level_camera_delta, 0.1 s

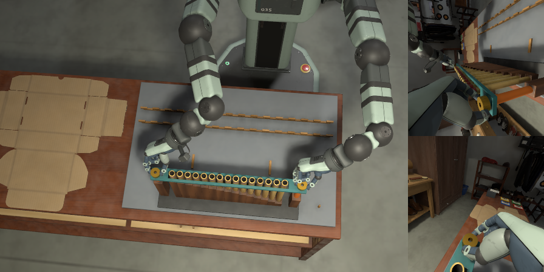R -211 1408 394, -11 81 -57, -98 0 19, 11, tips 13 23 104, 13 56 106, 6 38 53, -8 36 46. L 207 1406 349, -21 79 -57, 94 0 -35, 12, tips 13 -23 104, 13 -57 105, 6 -38 53, -8 -37 46. Base. Camera 1664, -5 94 33, 100 5 0

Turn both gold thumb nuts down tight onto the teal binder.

R500500501500500500489t502510497i502489496m500500500r500500500 L500499500500500500488t499495499i501508498m500501501r500500500 B500500500
